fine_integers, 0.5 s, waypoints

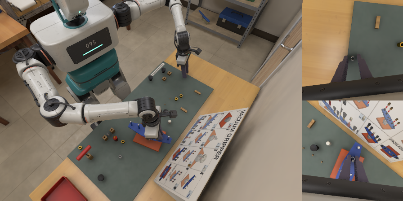R 591 7 98, 16 13 -98, 64 -76 0, 12. L 390 418 30, 19 9 -98, 43 -90 0, 30. Base. Camera 774 -196 863, -39 33 -86, 67 74 -2
59106,663,9830,-28702,-10484,-2980,1180,39023,41811,2956,-30029,-6788,-3225,2974,0,0,0

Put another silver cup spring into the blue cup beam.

59157,735,10110,-28655,-10594,-3022,2580,38990,41770,3320,-30072,-6647,-3211,0,1,-1,-3
